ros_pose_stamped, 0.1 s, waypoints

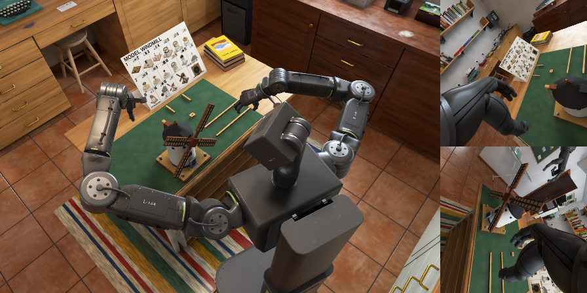R 492 -136 274, 27 -5 -96, 33 94 4, 51, tips 12 7 105, 19 71 105, 5 71 106, -8 34 56, -18 33 50. L 561 290 411, 0 0 -100, -97 26 0, 49, tips 13 -8 104, 20 -71 105, 5 -70 105, -8 -33 55, -18 -33 50. Base. Camera -288 336 1226, 55 -25 -80, -45 -89 -3
right_pose: {position: {x: 0.4915, y: -0.1363, z: 0.2739}, orientation: {x: 0.170, y: 0.976, z: -0.001, w: 0.136}}
right_gripper: {position: 0.0507}
right_thumb: {thumb_x: 0.0121, thumb_y: 0.0073, thumb_z: 0.1047}
right_index: {index_x: 0.0194, index_y: 0.0705, index_z: 0.1055}
right_middle: {middle_x: 0.0053, middle_y: 0.0707, middle_z: 0.1057}
right_ring: {ring_x: -0.0080, ring_y: 0.0340, ring_z: 0.0556}
right_little: {little_x: -0.0176, little_y: 0.0329, little_z: 0.0498}
left_pose: {position: {x: 0.5605, y: 0.2900, z: 0.4111}, orientation: {x: 0.608, y: -0.794, z: 0.002, w: 0.002}}
left_gripper: {position: 0.0493}
left_thumb: {thumb_x: 0.0131, thumb_y: -0.0085, thumb_z: 0.1040}
left_index: {index_x: 0.0196, index_y: -0.0706, index_z: 0.1053}
left_middle: {middle_x: 0.0053, middle_y: -0.0701, middle_z: 0.1048}
left_ring: {ring_x: -0.0079, ring_y: -0.0335, ring_z: 0.0553}
left_little: {little_x: -0.0183, little_y: -0.0330, little_z: 0.0497}
base: {forward: 0.0000, left: 0.0000, turn_left: 0.000}

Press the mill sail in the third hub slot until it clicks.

right_pose: {position: {x: 0.4977, y: -0.1683, z: 0.2619}, orientation: {x: 0.253, y: 0.965, z: -0.001, w: 0.070}}
right_gripper: {position: 0.0510}
right_thumb: {thumb_x: 0.0122, thumb_y: 0.0074, thumb_z: 0.1047}
right_index: {index_x: 0.0202, index_y: 0.0707, index_z: 0.1057}
right_middle: {middle_x: 0.0053, middle_y: 0.0706, middle_z: 0.1057}
right_ring: {ring_x: -0.0081, ring_y: 0.0340, ring_z: 0.0550}
right_little: {little_x: -0.0183, little_y: 0.0329, little_z: 0.0487}
left_pose: {position: {x: 0.5605, y: 0.2901, z: 0.4110}, orientation: {x: 0.608, y: -0.794, z: 0.002, w: 0.002}}
left_gripper: {position: 0.0496}
left_thumb: {thumb_x: 0.0132, thumb_y: -0.0083, thumb_z: 0.1040}
left_index: {index_x: 0.0206, index_y: -0.0707, index_z: 0.1053}
left_middle: {middle_x: 0.0044, middle_y: -0.0710, middle_z: 0.1048}
left_ring: {ring_x: -0.0079, ring_y: -0.0335, ring_z: 0.0554}
left_little: {little_x: -0.0182, little_y: -0.0330, little_z: 0.0498}
